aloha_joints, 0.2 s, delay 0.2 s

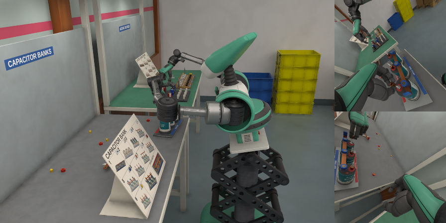R joints 128 81 -98 74 116 -81 -46, 523 -497 223, 1 0 -100, 76 65 1, 16, tips 15 25 124, 15 69 125, 6 44 74, -10 40 66, -21 39 59. L joints 106 13 -82 85 105 -63 -20, 479 -146 170, -1 -1 -100, -1 100 -1, 6, tips 14 -37 124, 24 -59 125, 6 -56 125, -10 -43 57, -21 -41 52. Torso joints 165. Base. Camera 117 1498 784, 18 -92 -36, -98 -19 -3
[1.853, 0.230, -1.436, 1.476, 1.825, -1.103, -0.347, 0.06, 0.014, -0.037, 0.124, 0.024, -0.059, 0.125, 0.006, -0.056, 0.125, -0.010, -0.043, 0.057, -0.021, -0.041, 0.052, 2.230, 1.418, -1.703, 1.295, 2.021, -1.406, -0.806, 0.17, 0.015, 0.025, 0.124, 0.015, 0.069, 0.125, 0.006, 0.044, 0.074, -0.010, 0.040, 0.066, -0.021, 0.039, 0.059, 0.165, 0.000, 0.000, 0.000]

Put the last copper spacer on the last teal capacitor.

[1.836, 0.232, -1.444, 1.479, 1.813, -1.089, -0.352, 0.00, 0.016, -0.041, 0.123, 0.023, -0.054, 0.123, 0.006, -0.055, 0.125, -0.010, -0.042, 0.056, -0.021, -0.041, 0.052, 2.230, 1.418, -1.703, 1.295, 2.021, -1.406, -0.806, 0.17, 0.015, 0.025, 0.124, 0.015, 0.069, 0.125, 0.006, 0.044, 0.074, -0.010, 0.040, 0.065, -0.021, 0.039, 0.059, 0.165, 0.000, 0.000, 0.000]
